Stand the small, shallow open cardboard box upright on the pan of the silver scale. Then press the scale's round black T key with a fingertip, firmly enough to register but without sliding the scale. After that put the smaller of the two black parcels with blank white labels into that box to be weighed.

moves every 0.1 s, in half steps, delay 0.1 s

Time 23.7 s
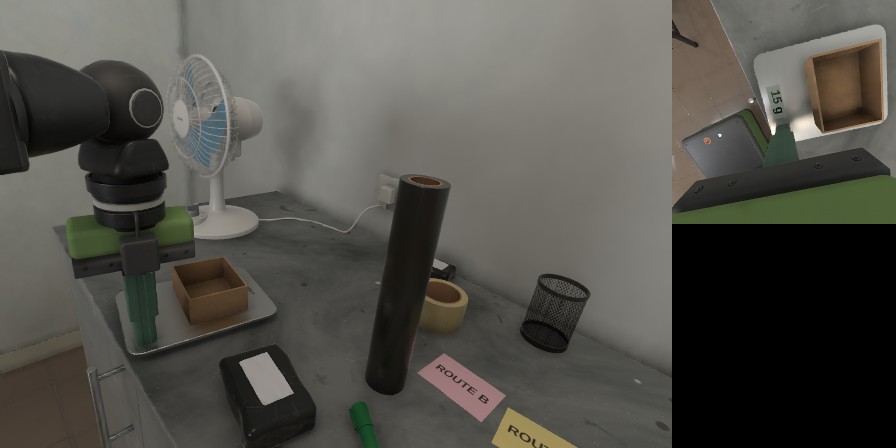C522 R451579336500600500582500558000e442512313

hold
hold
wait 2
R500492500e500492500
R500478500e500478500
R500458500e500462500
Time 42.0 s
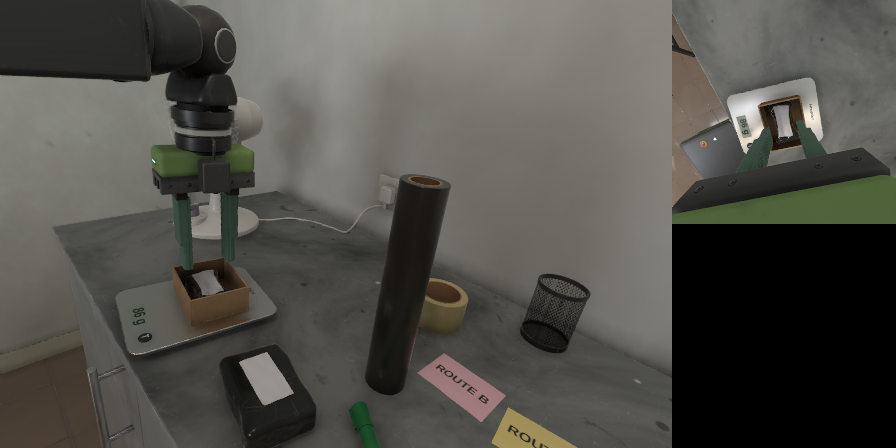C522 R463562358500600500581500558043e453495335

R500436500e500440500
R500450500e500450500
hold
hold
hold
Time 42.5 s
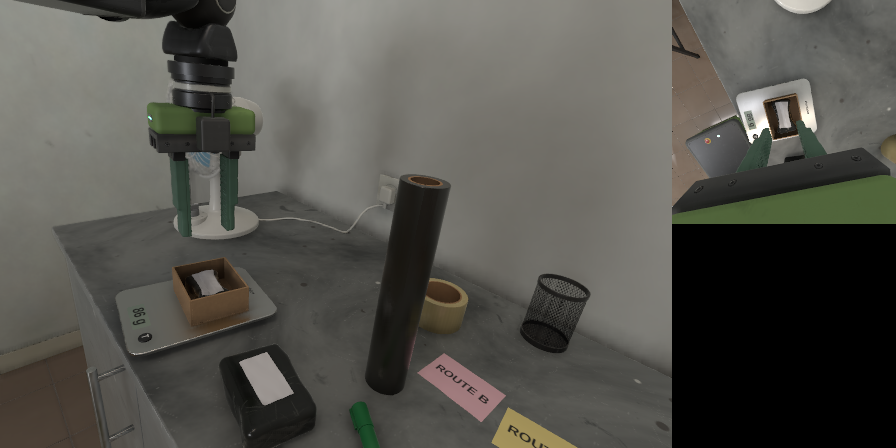C522 R463551358500600500581500558043e453484335

hold
hold
hold
hold
hold
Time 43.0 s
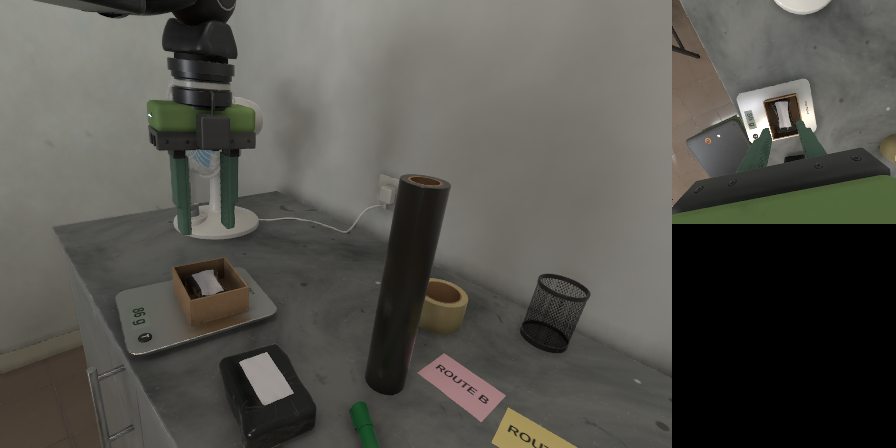C522 R463551358500600500581500558043e453484335

hold
hold
hold
hold
hold
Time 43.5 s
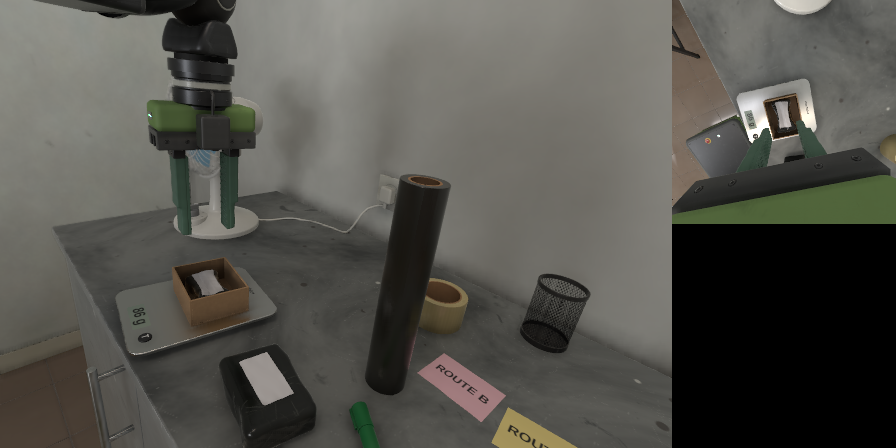C522 R463551358500600500581500558043e453484335

done
